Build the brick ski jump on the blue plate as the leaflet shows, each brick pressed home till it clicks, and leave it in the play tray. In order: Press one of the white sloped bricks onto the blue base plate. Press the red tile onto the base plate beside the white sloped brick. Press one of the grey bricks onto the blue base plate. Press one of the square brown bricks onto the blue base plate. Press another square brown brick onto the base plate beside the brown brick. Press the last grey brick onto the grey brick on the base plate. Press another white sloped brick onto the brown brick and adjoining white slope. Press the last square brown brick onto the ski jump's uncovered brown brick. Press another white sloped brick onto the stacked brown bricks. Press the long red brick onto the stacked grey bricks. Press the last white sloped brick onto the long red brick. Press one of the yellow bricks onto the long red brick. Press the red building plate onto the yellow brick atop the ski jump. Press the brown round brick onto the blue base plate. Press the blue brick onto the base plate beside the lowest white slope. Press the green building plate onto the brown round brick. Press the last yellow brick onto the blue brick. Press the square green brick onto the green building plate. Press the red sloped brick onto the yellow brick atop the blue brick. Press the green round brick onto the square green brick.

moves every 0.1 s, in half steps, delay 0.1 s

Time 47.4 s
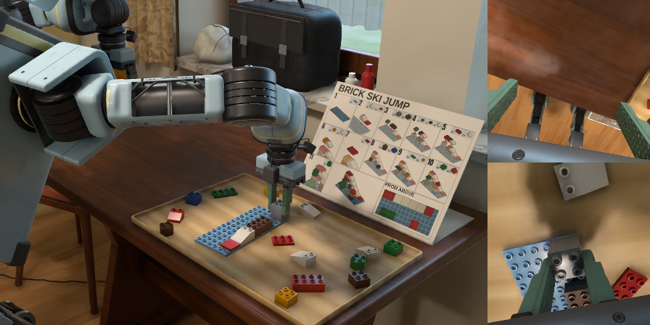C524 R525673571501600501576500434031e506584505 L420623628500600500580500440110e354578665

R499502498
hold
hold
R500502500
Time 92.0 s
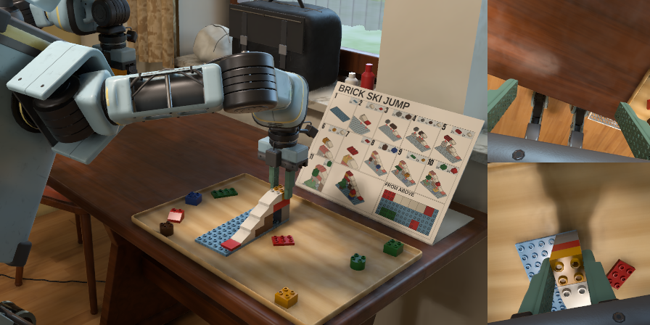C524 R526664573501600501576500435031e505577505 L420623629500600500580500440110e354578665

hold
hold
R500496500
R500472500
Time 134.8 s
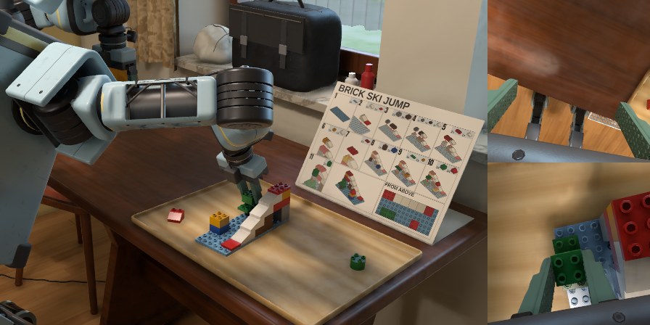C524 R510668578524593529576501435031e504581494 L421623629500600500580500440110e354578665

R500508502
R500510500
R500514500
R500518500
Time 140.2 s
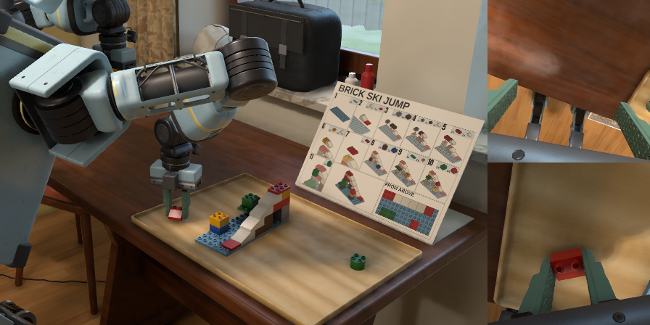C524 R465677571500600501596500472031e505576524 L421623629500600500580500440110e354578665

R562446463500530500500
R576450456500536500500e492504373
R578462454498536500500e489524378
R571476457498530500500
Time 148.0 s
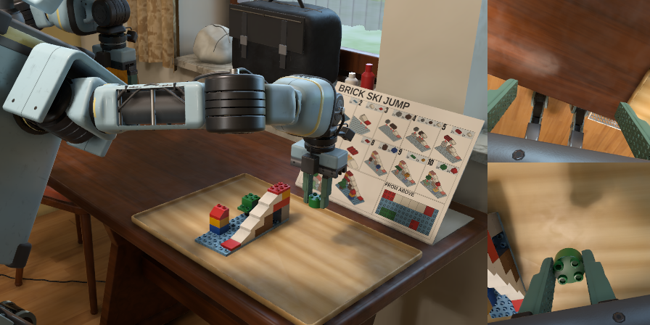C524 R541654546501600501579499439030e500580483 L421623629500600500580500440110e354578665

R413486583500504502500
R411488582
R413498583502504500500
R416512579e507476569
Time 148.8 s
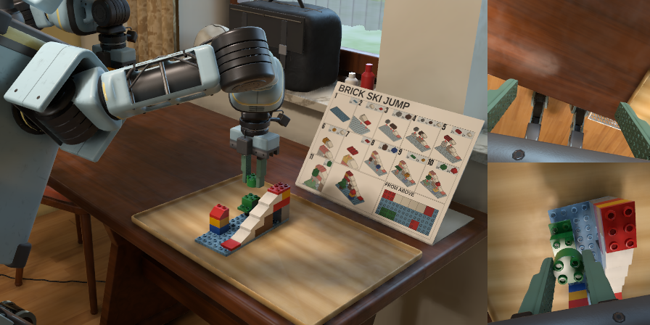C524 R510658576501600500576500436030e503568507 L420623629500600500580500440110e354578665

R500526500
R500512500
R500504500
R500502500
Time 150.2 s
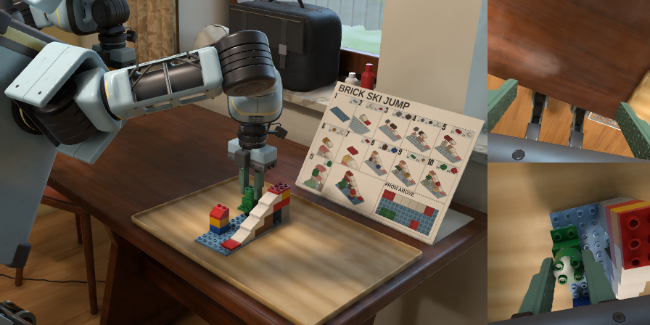C524 R509667577501600501576500436030e504571511 L420623628500600500580500440110e354578665

hold
R500518498500502500500
R500510498
R500502498
R500500500
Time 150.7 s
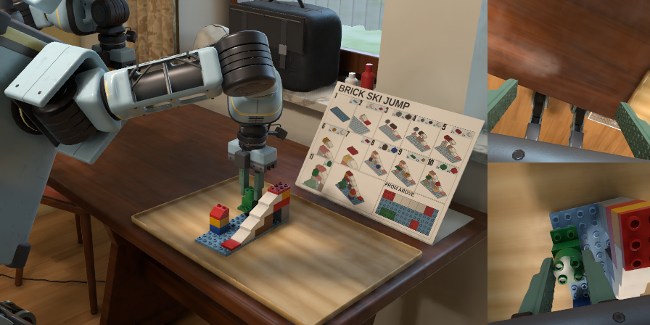C524 R509667577500600501576500435030e504571511 L420623629500600500580500440110e354578665

hold
R500500500
hold
R500500500500500500512
hold
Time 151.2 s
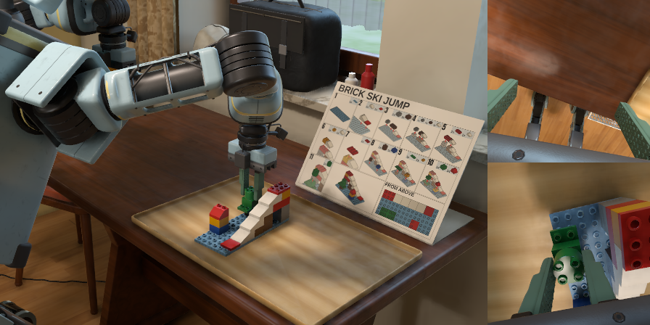C524 R509667577500600501576500435030e504571511 L420623629500600500580500440110e354578665

hold
hold
R500496500
R500474500
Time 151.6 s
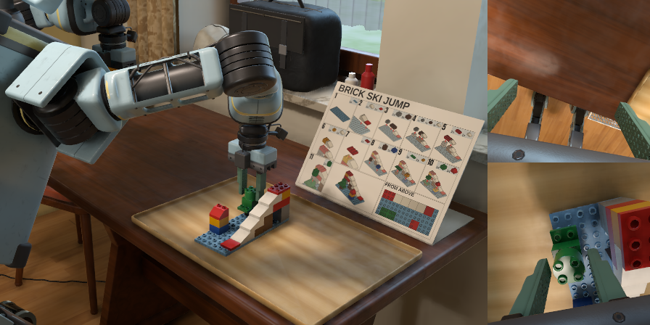C524 R509667577500600501576500435042e504571511 L421623629500600500580500440110e354578665

R503448497
R519426482
R535418463500500500528
R552430442
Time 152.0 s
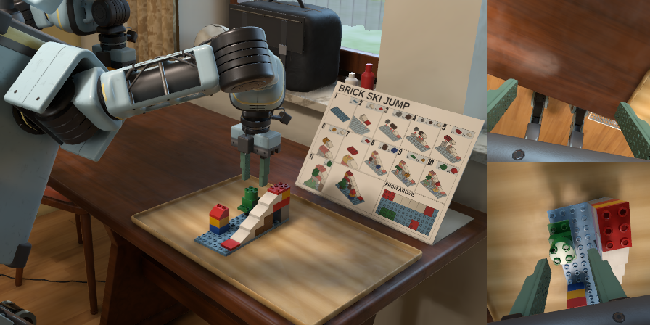C524 R512654574501600502576500435042e502568506 L420623629500600499580500440110e354578665

R563450432
R562464436
R556470443
R543478457
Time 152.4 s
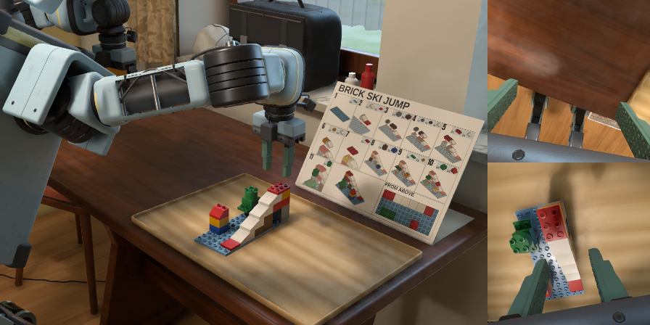C524 R524643561501600502576501435052e500570490 L421623629500600500580500440110e354578665

R527486471
R513494487
R505498495498500500500
hold
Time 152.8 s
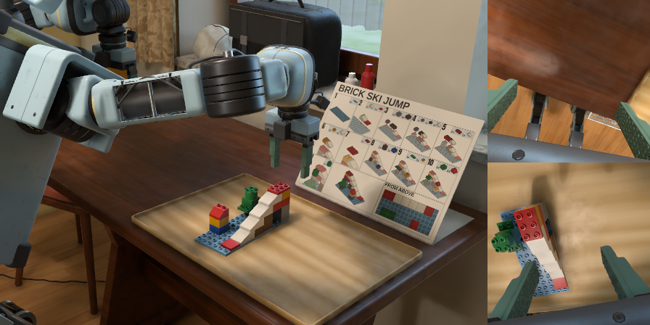C524 R529640555501600502576501435070e499573484 L420623629500600500580500440110e354578665

hold
hold
hold
hold
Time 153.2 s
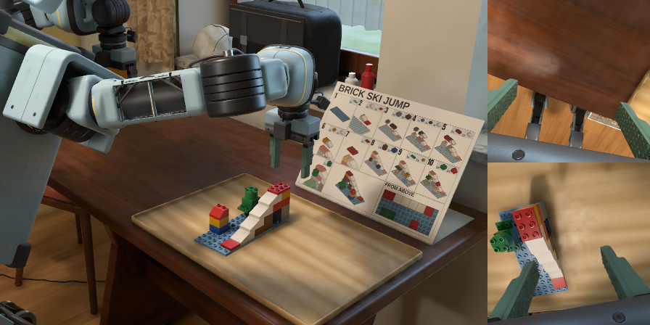C524 R530640555501600501576500435070e499573485 L421623629500600500580500440110e354578665

hold
hold
hold
hold
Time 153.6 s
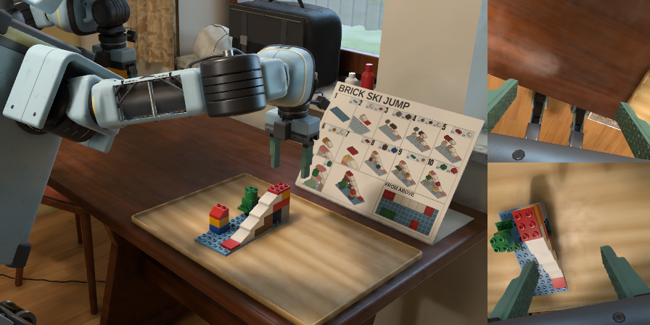C524 R529640555501600501576500435070e499573485 L421623629500600500580500440110e354578665

done
